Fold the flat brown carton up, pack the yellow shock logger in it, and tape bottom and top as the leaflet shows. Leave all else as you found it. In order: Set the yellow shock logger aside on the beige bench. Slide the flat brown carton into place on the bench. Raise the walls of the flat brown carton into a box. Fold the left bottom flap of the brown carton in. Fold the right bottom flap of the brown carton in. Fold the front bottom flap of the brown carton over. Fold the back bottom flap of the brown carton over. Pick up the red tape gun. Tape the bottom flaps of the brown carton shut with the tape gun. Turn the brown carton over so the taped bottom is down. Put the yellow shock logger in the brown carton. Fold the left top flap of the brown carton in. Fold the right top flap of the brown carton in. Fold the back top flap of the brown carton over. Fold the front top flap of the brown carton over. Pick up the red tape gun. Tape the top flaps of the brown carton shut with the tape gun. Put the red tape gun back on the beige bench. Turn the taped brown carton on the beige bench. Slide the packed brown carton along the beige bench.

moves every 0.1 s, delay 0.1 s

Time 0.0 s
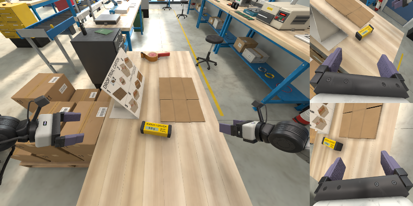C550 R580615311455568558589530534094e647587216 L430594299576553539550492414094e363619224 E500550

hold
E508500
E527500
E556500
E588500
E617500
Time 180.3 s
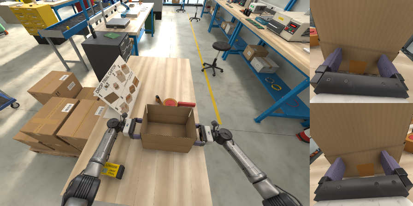C550 R548655319401500511511501599094e617642236 L482655327599500489489499401094e430636252 E488550

R497505501 L504505499
R500501500 L501501499
R511496499 L490496500
R523490498 L478490502500500500500
R520492498 L480491503
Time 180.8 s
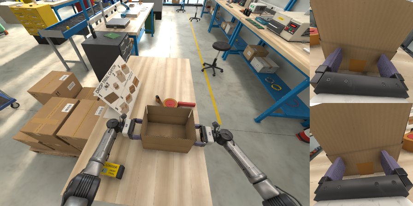C550 R550656319401500511511500599094e616643236 L481656327599500489489500401094e430636253 E488550

hold
hold
hold
R508492499500500494460 L496485497
R515484499499500488460 L491470494500500503500e485507488
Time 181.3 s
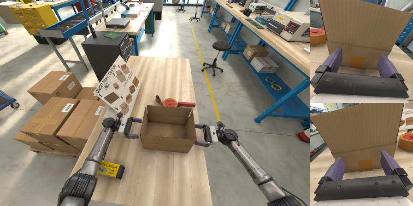C550 R555654319401500512512500599094e619641234 L476654328599500489489500401094e427635253 E488550

R518479498498500486460 L485466487502501512500
R517478498498500485500 L480467480503501520500
R516474498498500483500 L472472470504501526500
R518470498498499480460 L467478462505501529500
R520467498498499479463 L466486457504501529500
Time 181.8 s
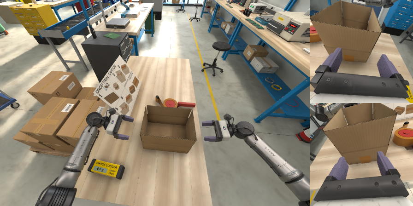C550 R564643318404527512512500599077e635624235 L467638319596527489488501401094e409636244 E488550

R519465498498500479500 L465493454504502530500
R516467498498500480500 L463499452504502530500e456483471
R513469498498500482500 L462503452504502530500
R511474498498500485500 L462509452503502530500
R509478499498500487500 L463514453503502530500
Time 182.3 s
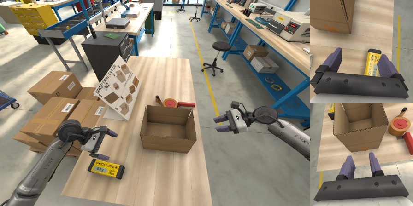C550 R573625317421561509512500599040e647596239 L447634294566575492485502401094e383627229 E488550

R506486500499500491500 L469518461503502526500
R502494500 L478521473502502520500
L488516486501502513500
L495506495
L499500500500500501500
